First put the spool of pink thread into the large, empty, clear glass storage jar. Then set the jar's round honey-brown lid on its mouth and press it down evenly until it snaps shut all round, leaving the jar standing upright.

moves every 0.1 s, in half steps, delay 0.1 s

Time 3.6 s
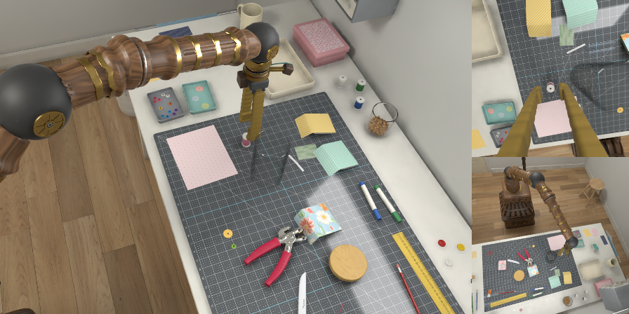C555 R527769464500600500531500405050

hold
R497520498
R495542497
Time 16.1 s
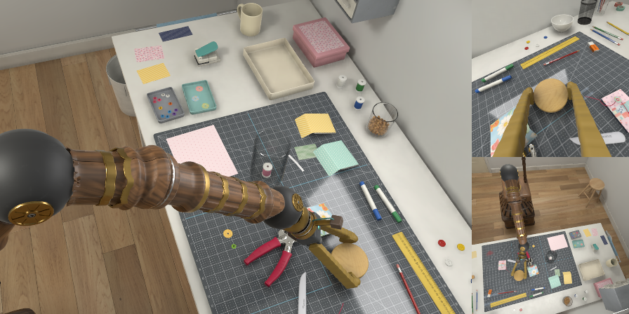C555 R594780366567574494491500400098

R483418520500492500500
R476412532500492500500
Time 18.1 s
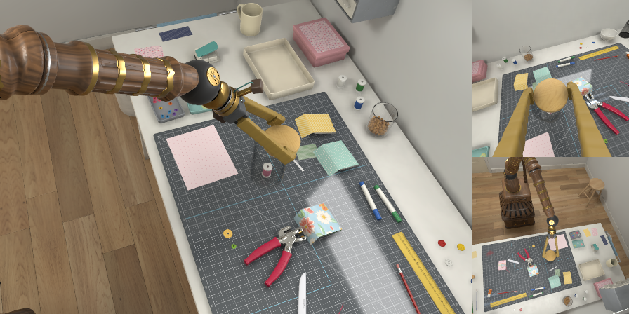C555 R546738432567574512518500402097

R486502519
R495500509
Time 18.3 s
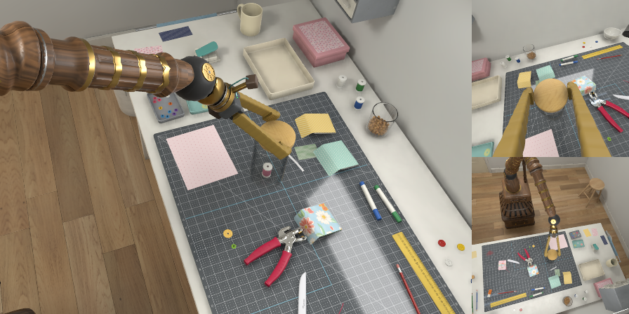C555 R543739435566574513519500402097

R499500502500498500500
hold
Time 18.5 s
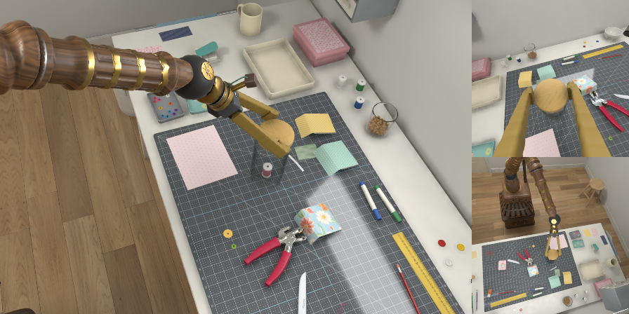C555 R543739436566574513520500402097

R501498498
R501502498499500497500
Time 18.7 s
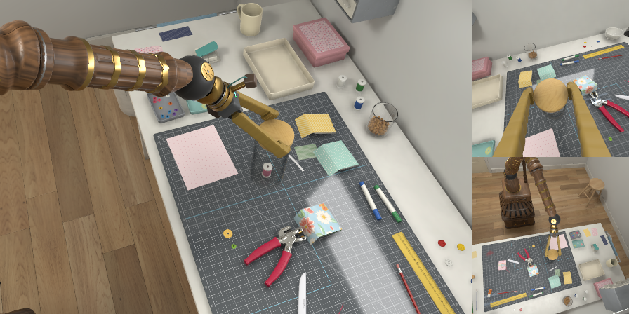C555 R543739436566574514520500402097

R499510497501500491500
R496516500503500488500
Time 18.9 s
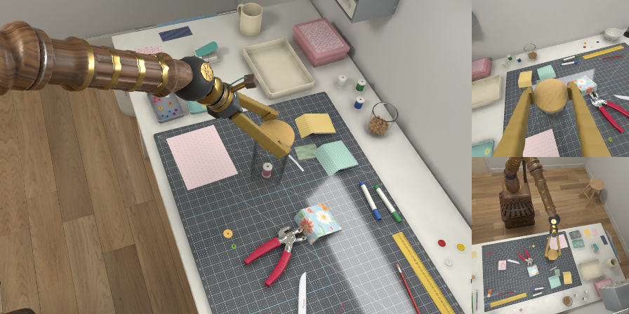C555 R543739435567573514520500402097

R495516501503500490500
R496512500
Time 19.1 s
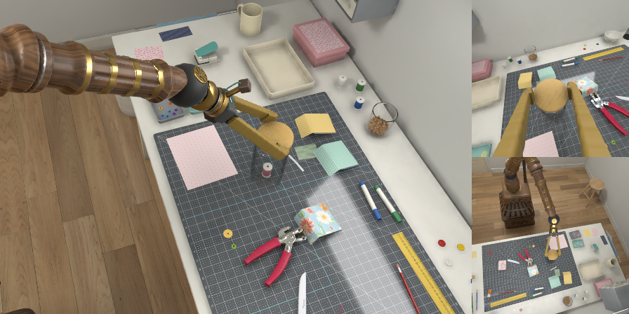C555 R543741436570569515520500402097

R496510500
R496508500498500503500
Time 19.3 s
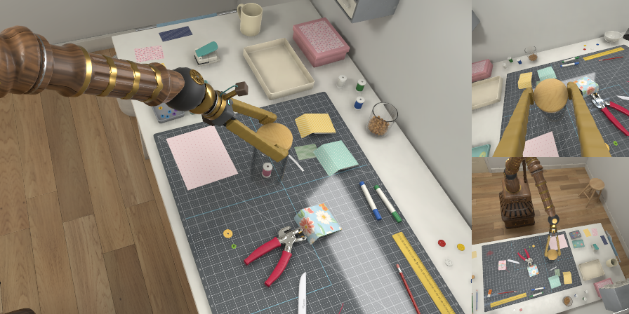C555 R542743435571569515520500402097

R500508500498500508500
R503510499499500509500
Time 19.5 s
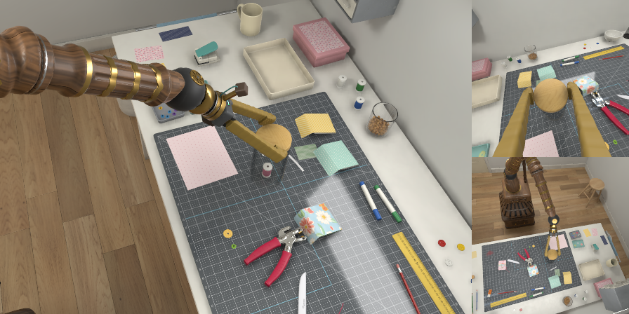C555 R542744436570570514520500402097

R503512499499500509500
R502512501499500506500
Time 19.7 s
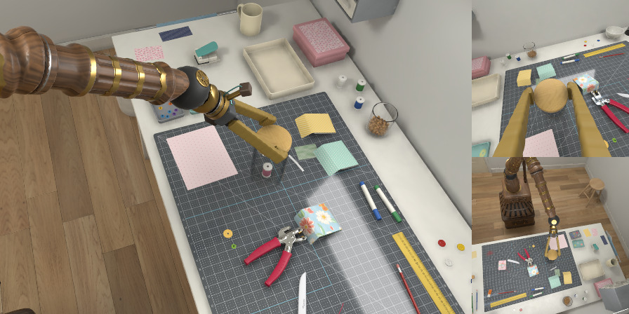C555 R542745435568572514520500402098

R502516501
R500518500
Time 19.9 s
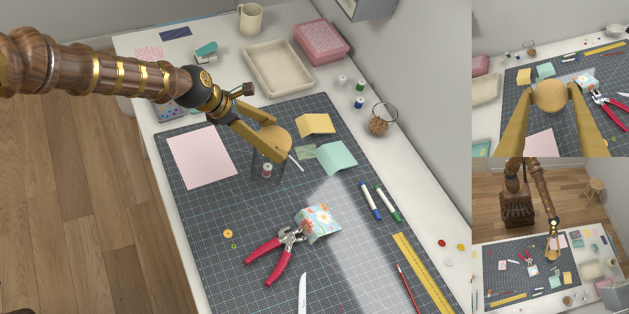C555 R542745436566574513520500402098

hold
R502518501
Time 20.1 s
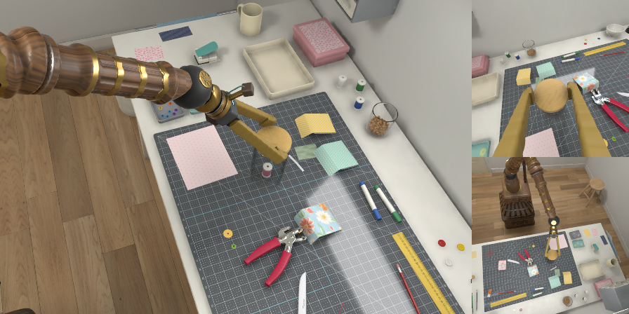C555 R542746435567573514520500402098

hold
hold
R502510501499500502521
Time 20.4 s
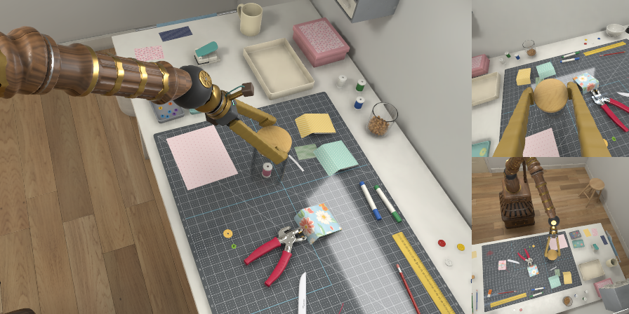C555 R542746435567573514520500402098

R501502498
hold
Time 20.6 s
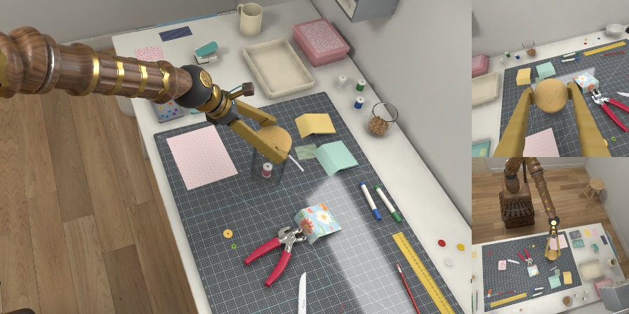C555 R542746436566574513520500402098

hold
R500500500
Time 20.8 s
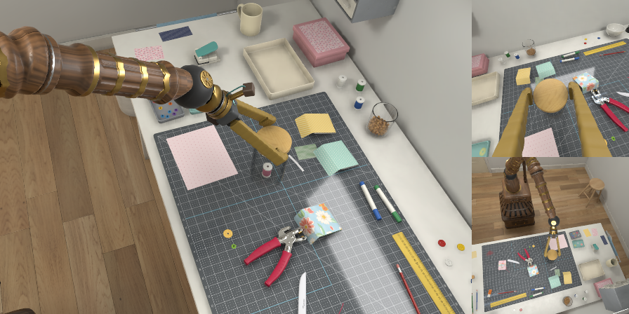C555 R542746435566574513520500402105

hold
hold
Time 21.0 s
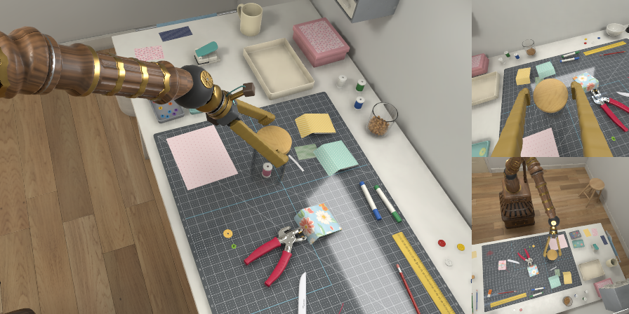C555 R542746435566574513520500402119

hold
R489476498
R475452494
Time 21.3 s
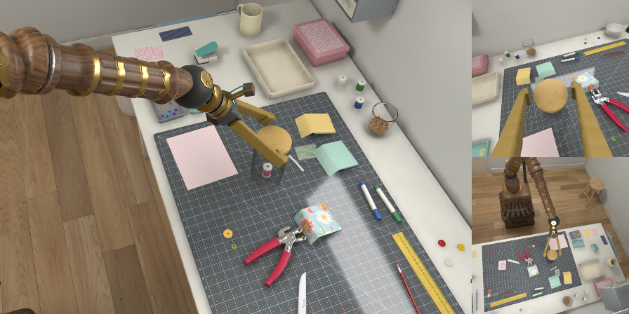C555 R542746435566574513520500402119

R454434491
R437432488
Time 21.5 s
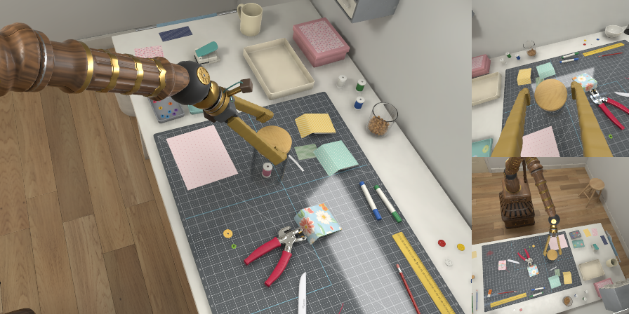C555 R540741435566574513520500402119

R433440487
R442456488
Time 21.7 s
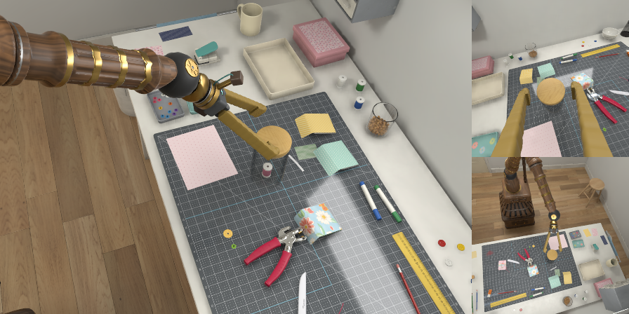C555 R535735434566574514520500402119

R457470490
R471478494
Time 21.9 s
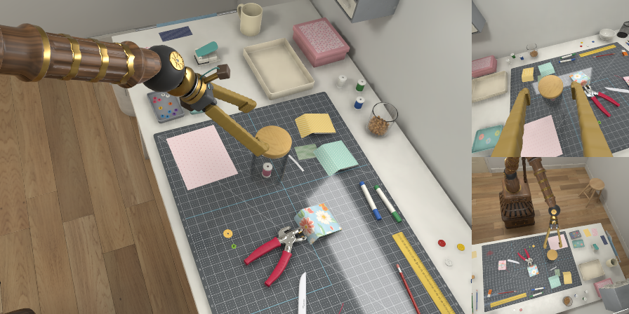C555 R527729432567573514520500402119

R483490497
hold
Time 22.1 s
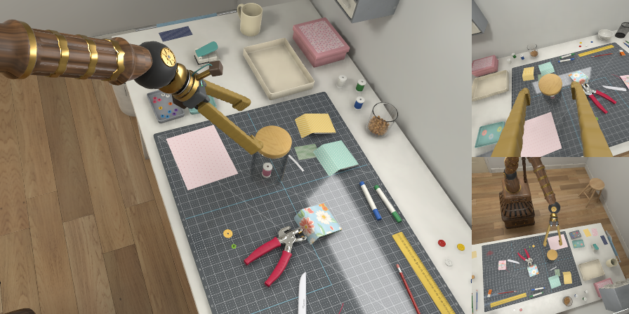C555 R523726431566574513520500402119

hold
hold
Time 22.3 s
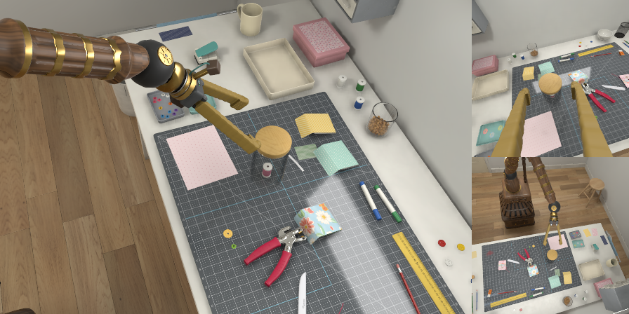C555 R523726431566574513520500402119

hold
hold
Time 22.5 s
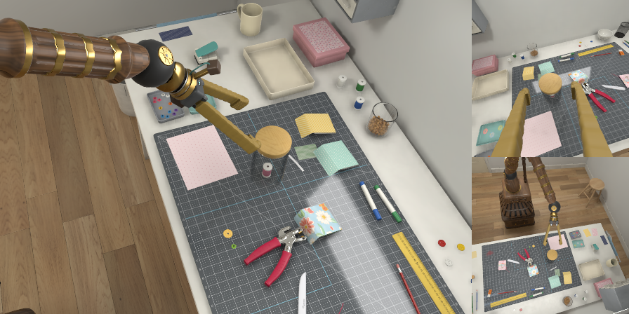C555 R523726431566574513520500402119

hold
hold
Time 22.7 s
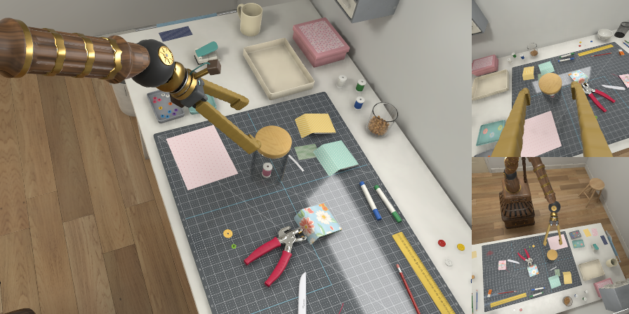C555 R523726431566574513520500402119

hold
hold
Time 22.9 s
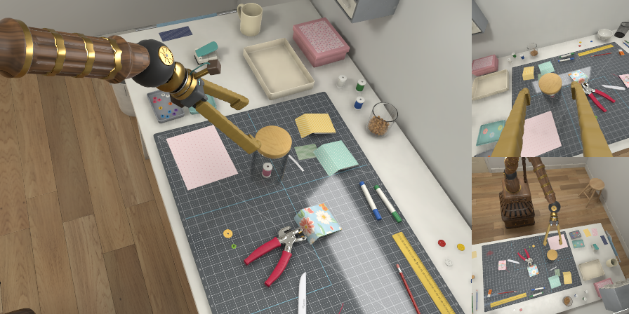C555 R523726431566574513520500402119

hold
hold
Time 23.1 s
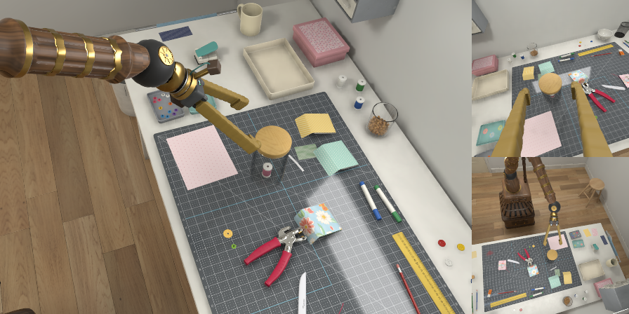C555 R523726431566574513520500402119

done
